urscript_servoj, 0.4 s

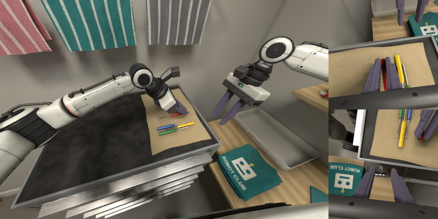R joints 97 68 -88 109 108 -89 -57, 412 -277 1030, -4 26 -97, 99 15 0, 39. L joints 75 12 -73 88 82 -63 -10, 481 -150 1017, 10 -64 -76, -99 -15 0, 13. Torso joints 402. Base. Head -8 45. Camera 151 -11 1374, 70 -10 -71, -14 -99 0
servoj([1.6891, 1.1922, -1.5417, 1.8968, 1.8764, -1.5459, -0.9993]) # right
rq_move(178) # right
servoj([1.3121, 0.2163, -1.2764, 1.5442, 1.4228, -1.1014, -0.1768]) # left
rq_move(229) # left
set_torso([0.402])
set_base([0.000, 0.000, 0.0000])
set_head([-0.1392, 0.7869])

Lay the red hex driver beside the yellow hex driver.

servoj([1.2809, 0.1618, -1.3158, 1.5193, 1.3661, -1.0546, -0.1469]) # left
rq_move(235) # left
set_base([0.000, 0.000, 0.0005])
set_head([-0.1392, 0.7839])
